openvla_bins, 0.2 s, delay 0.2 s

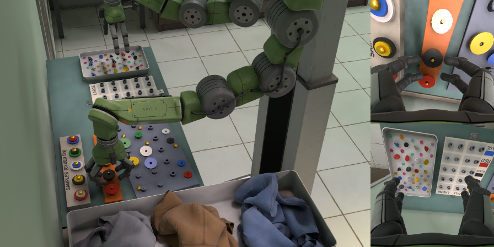R -252 -303 1918, 0 76 65, 38 60 -70, 126, tips 18 -74 147, 18 74 147, -18 74 147, -18 -74 147. L -224 164 1578, -4 76 65, 90 -26 35, 39, tips 18 28 130, 18 -27 131, -18 -25 130, -18 25 130. Base. Camera 1174, 0 -76 -65

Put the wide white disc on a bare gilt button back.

128 128 128 128 128 128 255 128 128 128 128 128 128 128 128 128 128 128 128 128 123 124 128 128 128 77 128 128 128 128 128 128 128 128 128 128 128 128 128 128 128
